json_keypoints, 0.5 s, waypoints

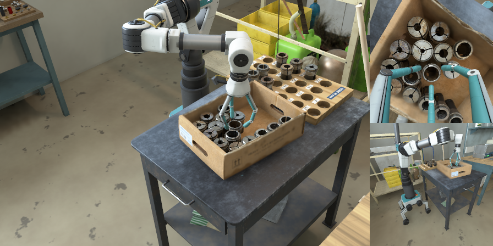R 599 -359 879, -8 0 -100, 8 100 -1, 63, tips 0 -38 199, 33 19 199, -33 19 199. Base. Camera 1325 -1201 1771, -60 50 -62, 68 73 -8
{"arm": {"points": [609.1, -359.5, 998.5, 595.6, -401.0, 879.2, 602.7, -318.0, 878.6], "thumb": [0.0, -38.2, 198.8], "index": [32.9, 18.8, 199.2], "middle": [-33.0, 18.9, 199.2]}, "base": [0.0, 0.0, 0.000]}

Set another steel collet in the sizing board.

{"arm": {"points": [608.9, -359.5, 980.7, 596.2, -393.6, 861.3, 602.0, -325.2, 860.9], "thumb": [0.0, -35.5, 198.9], "index": [29.2, 16.9, 199.0], "middle": [-29.3, 17.0, 198.9]}, "base": [0.0, 0.1, 0.000]}
